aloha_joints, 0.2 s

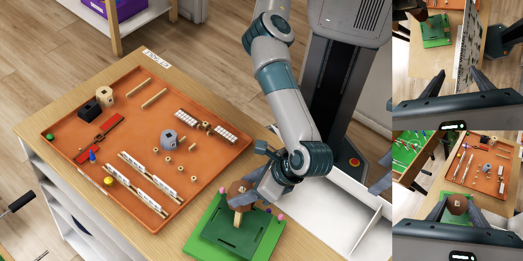R joints 98 -5 -118 37 -85 102 -46, 767 -126 1043, -6 -53 -85, -99 12 -1, 63. L joints 96 36 -80 87 -77 94 137, 660 170 1131, -2 -22 -98, -99 12 0, 80. Torso joints 745. Base. Camera 1408 9 2042, -60 -24 -77, -38 93 1
[1.677, 0.623, -1.395, 1.520, -1.345, 1.647, 2.392, 0.63, 1.719, -0.093, -2.061, 0.637, -1.478, 1.788, -0.807, 0.50, 0.745, 0.000, 0.000, 0.000]

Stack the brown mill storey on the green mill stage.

[1.677, 0.623, -1.395, 1.521, -1.345, 1.647, 2.393, 0.63, 1.650, -0.099, -2.076, 0.624, -1.499, 1.738, -0.787, 0.42, 0.745, 0.000, 0.000, 0.000]
